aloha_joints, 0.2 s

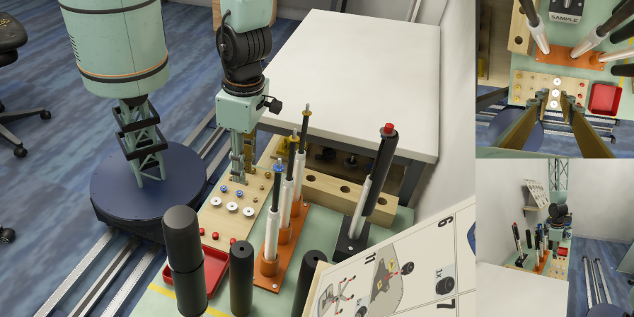R joints 81 61 123 3 -4 -32, 127 -592 164, 0 0 -100, -78 -63 0, 32. Torso joints 218. Base. Camera -212 -1197 799, 36 67 -65, 88 -47 0
[1.406, 1.060, 2.153, 0.048, -0.074, -0.558, 0.18, 0.218, 0.000, 0.000, 0.000]

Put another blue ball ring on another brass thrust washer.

[1.379, 1.132, 2.175, 0.003, -0.165, -0.489, 0.18, 0.218, 0.000, 0.000, 0.001]
